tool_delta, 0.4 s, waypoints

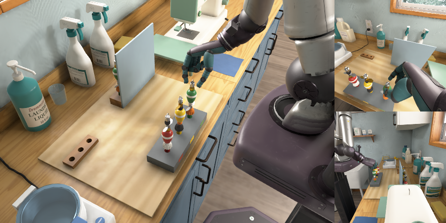R 80 542 687, -23 87 -44, -89 0 46, 15, tips 15 26 125, 15 68 126, 6 44 70, -10 41 63, -22 39 58. Base. Camera 1608, 0 70 72, 100 0 0

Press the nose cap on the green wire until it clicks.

R507502492518479508499t500500500i500498500m500500503r500500502l500500502 B500500500
